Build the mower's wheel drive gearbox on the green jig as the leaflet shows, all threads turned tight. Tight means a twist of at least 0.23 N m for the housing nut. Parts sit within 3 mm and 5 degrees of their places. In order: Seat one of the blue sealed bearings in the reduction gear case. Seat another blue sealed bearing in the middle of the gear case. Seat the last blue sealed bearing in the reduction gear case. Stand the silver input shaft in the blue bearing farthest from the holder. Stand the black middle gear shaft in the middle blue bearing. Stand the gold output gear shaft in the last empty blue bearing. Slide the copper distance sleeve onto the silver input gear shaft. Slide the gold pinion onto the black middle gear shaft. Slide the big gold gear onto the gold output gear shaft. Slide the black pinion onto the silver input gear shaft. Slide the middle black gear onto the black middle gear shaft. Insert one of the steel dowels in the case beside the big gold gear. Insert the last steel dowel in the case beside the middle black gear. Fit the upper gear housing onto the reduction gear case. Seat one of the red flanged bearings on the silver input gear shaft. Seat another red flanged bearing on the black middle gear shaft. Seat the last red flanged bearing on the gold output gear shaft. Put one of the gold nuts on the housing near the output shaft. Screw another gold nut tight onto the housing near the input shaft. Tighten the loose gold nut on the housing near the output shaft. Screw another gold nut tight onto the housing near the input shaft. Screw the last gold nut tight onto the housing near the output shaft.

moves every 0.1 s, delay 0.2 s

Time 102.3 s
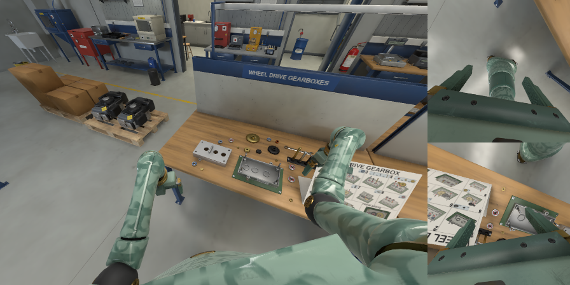C546 R619644340500600501402500482110e576605284 L449649317500600500598500519110e444614247 E489546

hold
Le490500501
L500499500e474499503
Le461497506
Le456494508
L500500500e454490511
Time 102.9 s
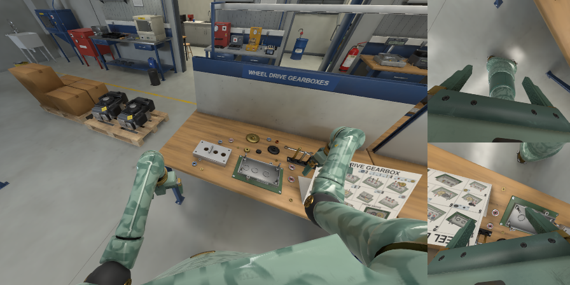C546 R619644340500600500402500482110e575605284 L449649317499600500598501519110e439614248 E489546

R500499499 Le455485513
Le457481515
Le460478516
L501500499500501499500e464476517
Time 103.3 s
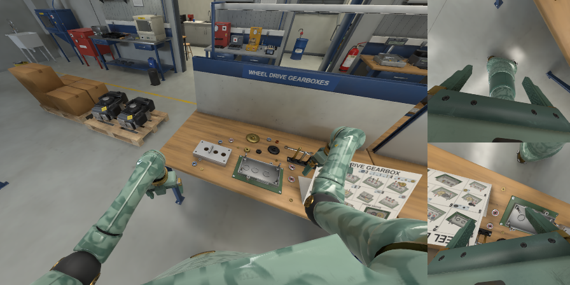C546 R619644340500600501402500482110e576605283 L449649317499600500598501519110e417608254 E489546

Le469475516
R501499500e485496511
Re471490523 L500499500
R499499501e464485530
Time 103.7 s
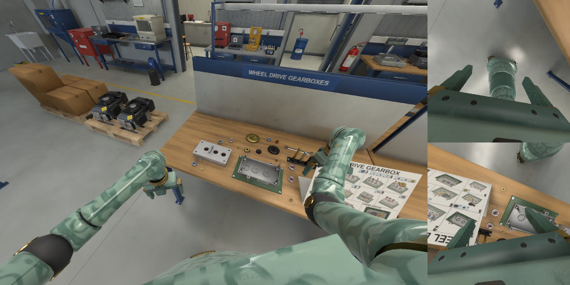C546 R619644340500600500402500482110e576605283 L449649317499600500598501518110e407600259 E489546

Re466479531
Re469474532
R499499500e473469531
R499499500e477466530
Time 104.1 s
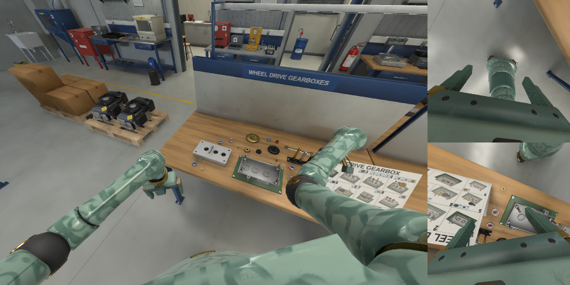C546 R619644340499600501402500482110e564599294 L449649317500600500598500518110e405599260 E489546

Re483462528
R500499500e488460526
R500498500500499499500e493458525
Re497457522 L500500499
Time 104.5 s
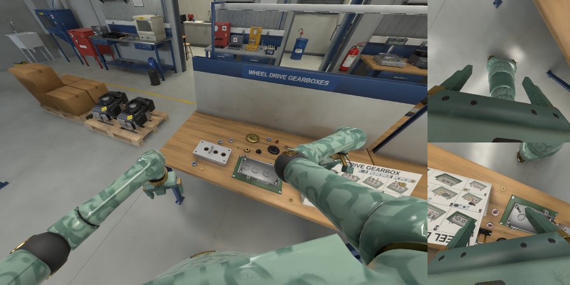C546 R619644340499600501402499482110e555586307 L449649317500600500598500518110e405599260 E489546

Re503455520
R500499500e509456517
R500499501e512458513
R501498500e517458510 L500499500
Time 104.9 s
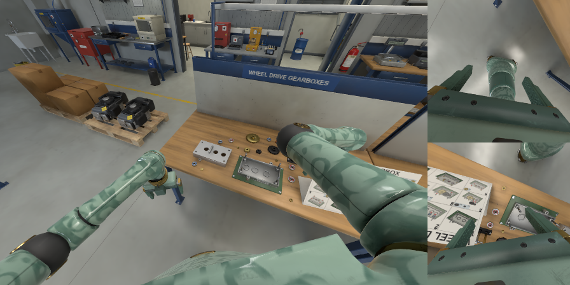C546 R619644340500600501402500482110e554568316 L449649317500600500598500518110e405599260 E489546

R500495499500497500500e512467506 L498495499
R500490497500492500500e504479503 L495489499500501500500
R501484489500482500500e499481502 L482481498500503500500
R501480479500472500500e498476502 L468476497500506500500
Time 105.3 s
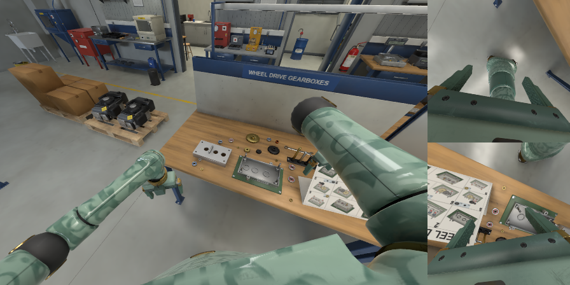C546 R619643339500600501402500479110e559552320 L448648316500600500598500518110e405599260 E489546

R501479471499462499500e502470502 L453472495500509500500
R502480467499456499500e505468500 L444471493500511500500
R503481466499452500500 L439470493500513500500
R503483467499451500500 L439469493500514501500
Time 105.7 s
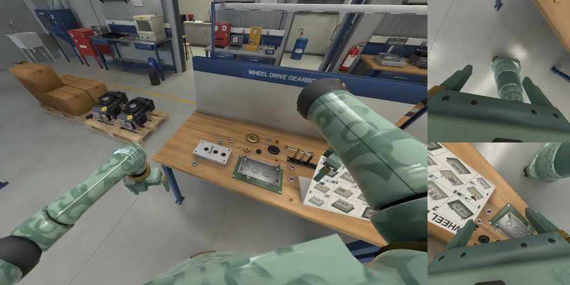C546 R619635331500600501421500439110e559541321 L434637315500600500600500508110e395593258 E489546

R502484469499450500500 L438469494499514501500e465468480
R502485470499450500500 L438469494499514500500
R502485471500450500500 L438470493500514500500
R502485471500450500500e518468490 L439470493500513500500
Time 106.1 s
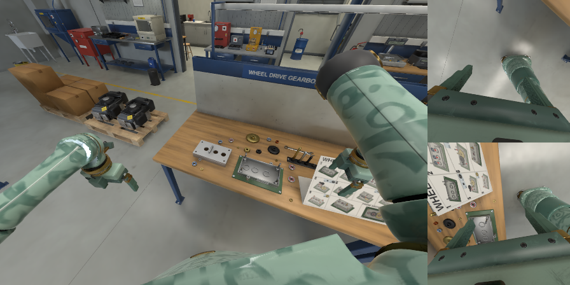C546 R620628317500600500480500402110e563529320 L408625313500600500599500489110e379582250 E489546

R502484471499451499500e520468487 L445473494500511500500
R503485470499451499500 L452477495500509501500
R503485470499451500500 L466488496499506501500
R503484469499450500500 L479499497
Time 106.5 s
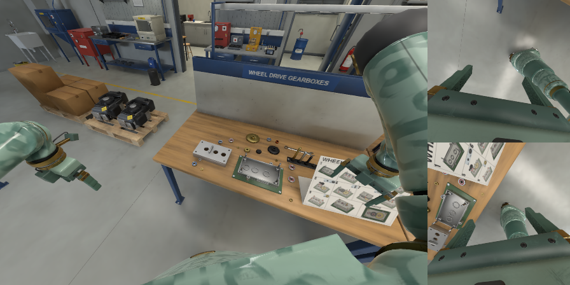C546 R620622306500600501549500413110e571515316 L384613311501600501596500471110e370571242 E489546

R503483468499450500500 L491503499500501500500
R503483466499451500500 L497502499
R502484466500456500500
R502486467500462500500 L500500499500500501500
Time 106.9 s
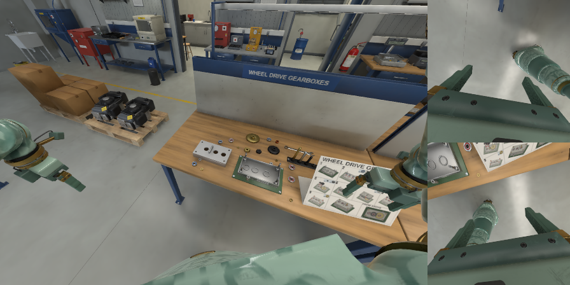C546 R621615293500600500594500466110e581502306 L376612310501600500594499467110e368569239 E489546

R502493475499472500500
R501501485499483500500
R500504493499492500500 L501500501
hold
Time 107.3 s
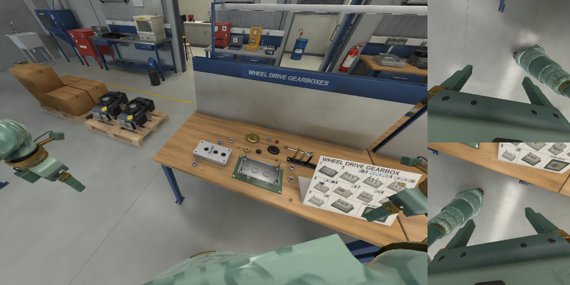C546 R622611281500600501599500515110e591491294 L376612310500600500594500467110e368569240 E489546

hold
hold
hold
B501498498
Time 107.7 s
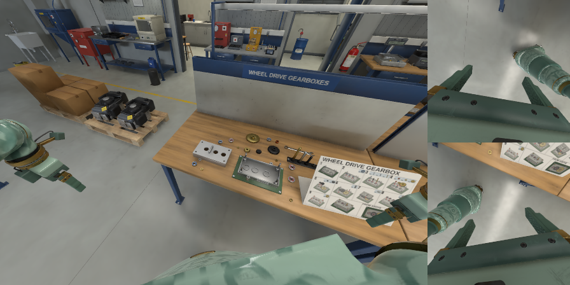C546 R621612280500600500598500519110e594491291 L376612310500600500594500467110e368569239 E489546

B504495494
B507491489
B511487484
B514483479
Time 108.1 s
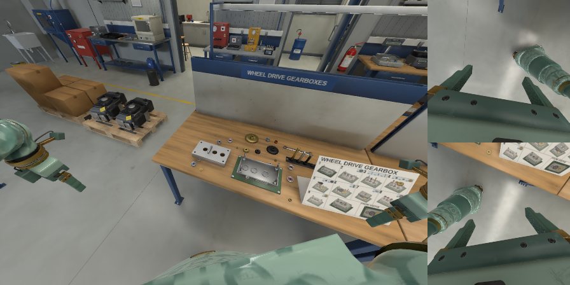C546 R622612280500600500598500519110e593491292 L376612310500600500594500467110e368569239 E489546

B517479474
B519475469
B522471465
B524468461
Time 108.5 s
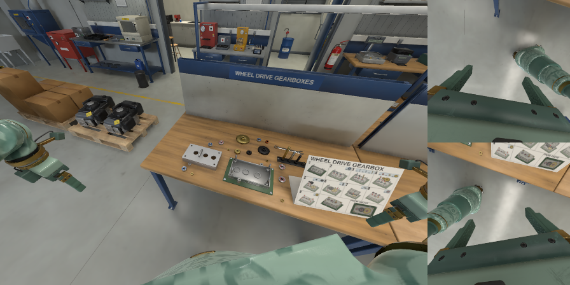C546 R622612280500600500598500519110e592491291 L376612310500600500594500467110e367569237 E489546

B526466458
B527463455
B529461453
B530459451
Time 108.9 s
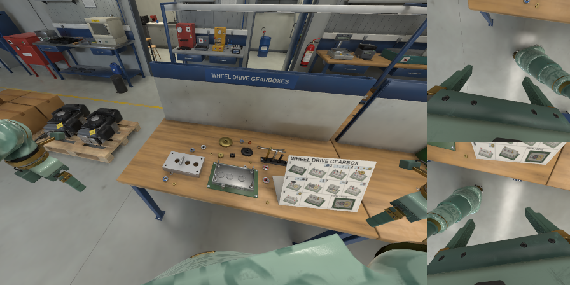C546 R622612280500600500598500519110e591491291 L376612310500600500594500467110e367569235 E489546

B531458450
B531457448
B532457448
B532458448
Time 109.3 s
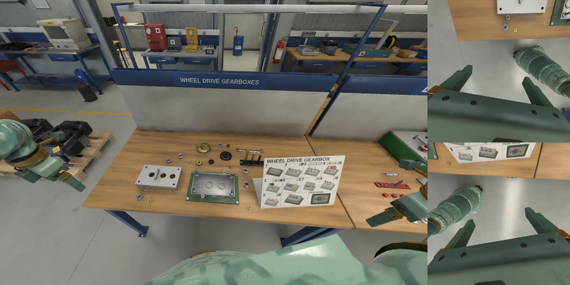C546 R622612280500600500598500519110e591491291 L376612310500600500594500467110e366569235 E489546

B531458449
B530459450
B529461453
B528463455
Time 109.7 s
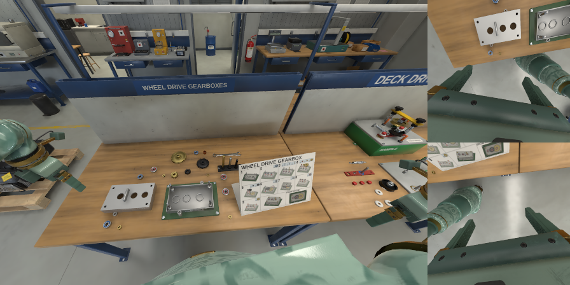C546 R622612280500600500598500519110e591491291 L376612310500600500594500467110e366569235 E489546

B527465457
B525468461
B522471464
B520474468
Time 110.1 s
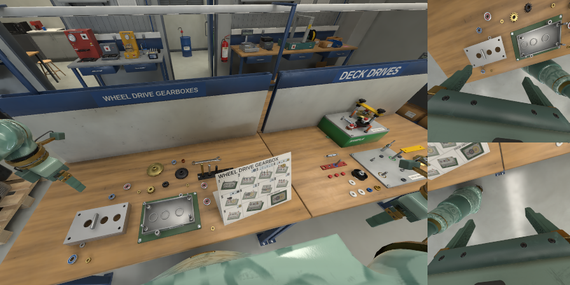C546 R621612280500600500598500519110e591491291 L376612310500600500594500467110e366569235 E489546

B517478473
B514482478
R499499499 B511486483
B508490488
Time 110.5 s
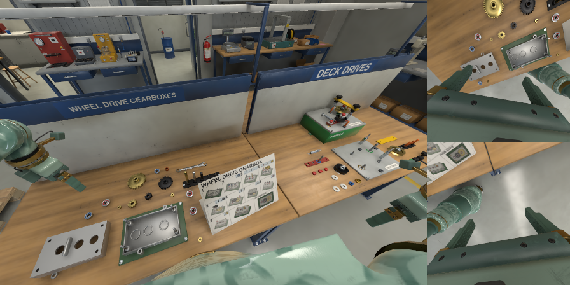C546 R621612280499600500598501519110e593491291 L376612310500600500594500467110e368569239 E489546

B505494493
hold
hold
hold
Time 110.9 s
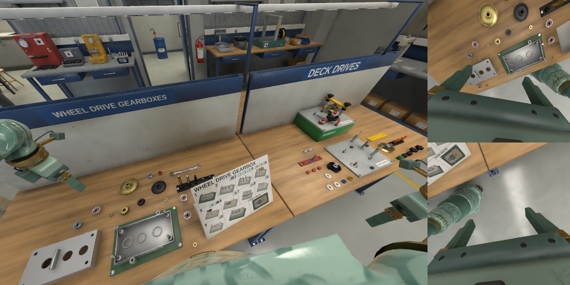C546 R621612280499600500598501519110e593491291 L376612310500600500594500467110e368569239 E489546

hold
hold
hold
L500500500
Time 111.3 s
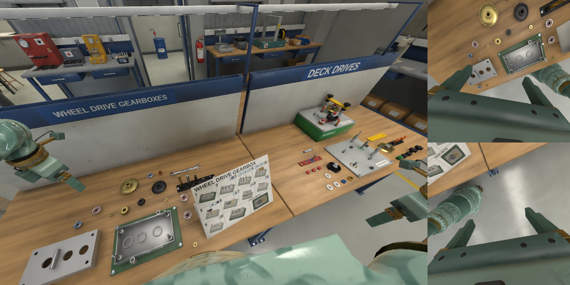C546 R622612280500600500598500519110e594491292 L376612310500600500594500467110e368569239 E489546

R500503499e502502498 L500503499e498499500
R500507499e503506496 L500507499e497500499
R500512500e503510495 L500512500e496505499
R500516500e503514495 L500516500e497510500
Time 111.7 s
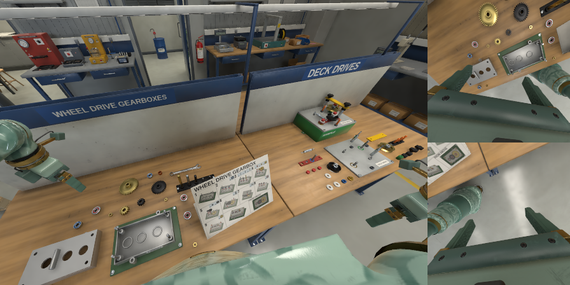C546 R622612280500600500598500519110e594490291 L376612310500600500594500467110e368568239 E489546

R500521500e505518494 L500521500e497514500
R500524500e507521493 L500523500e498516500
R500528499e511523492 L500528500e498519500
R500525499e507522494 L501525500e499519500
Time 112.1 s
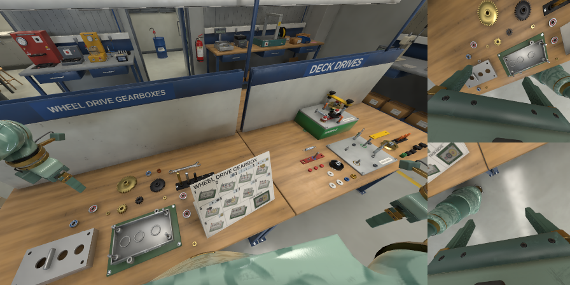C546 R622613280500600500598500519110e597490288 L376613309500600500594500467110e367565239 E489546

R500523500e505521495 L500522500e499519500
R500521500e503520496 L500521499e498519500
R500522500e503521497 L500522499e498519500
R500522499e503521497 L500522500e499519500
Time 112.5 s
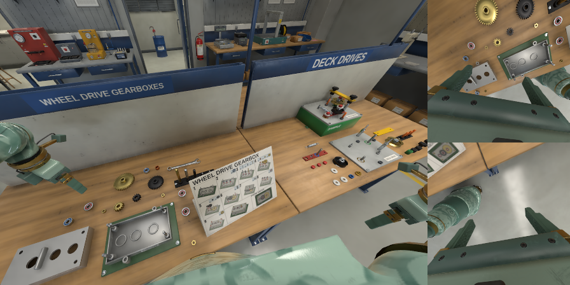C546 R622614279500600500598500519110e600490285 L376614309500600500594500467110e366564238 E489546

R500521500e502520497 L500521500e499519501
R500519500e501519497 L500520500e499519501
R500521500e503520497 L500521500e499519501
R500521500e503520497 L500521500e499519501
